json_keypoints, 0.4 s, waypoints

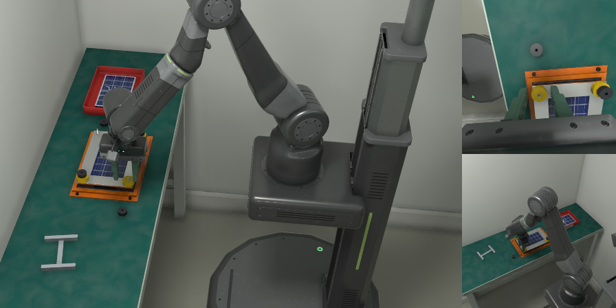R 490 100 76, 0 0 -100, 100 1 0, 38. Base. Camera 167 1401 1376, 3 -74 -68, -100 -8 4
{"arm": {"points": [489.7, 100.0, 196.0, 461.1, 99.9, 75.9, 518.8, 100.3, 76.0]}, "base": [0.0, 0.0, 0.000]}

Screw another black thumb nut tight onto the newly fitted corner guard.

{"arm": {"points": [490.4, 159.2, 170.2, 466.2, 143.1, 50.3, 514.5, 174.6, 50.2]}}
